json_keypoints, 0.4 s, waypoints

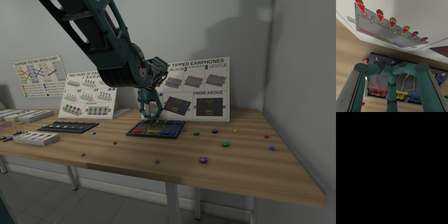R 256 488 20, 0 1 -100, 68 -73 -1, 0, tips 0 -7 136, 7 4 137, -6 3 136. Base. Camera 195 -172 255, 20 93 -30, 97 -24 -10
{"arm": {"points": [256.4, 486.6, 140.1, 249.7, 495.3, 20.1, 263.3, 480.6, 20.0], "thumb": [0.0, -6.6, 135.6], "index": [6.5, 3.8, 136.6], "middle": [-6.0, 3.5, 136.1]}, "base": [0.0, 0.0, 0.000]}

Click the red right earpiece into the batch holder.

{"arm": {"points": [256.1, 486.5, 129.3, 249.2, 494.4, 9.4, 262.8, 479.7, 9.3], "thumb": [0.0, -2.1, 133.0], "index": [-0.9, -0.2, 131.7], "middle": [0.5, 0.0, 132.1]}, "base": [-0.1, 0.0, 0.001]}
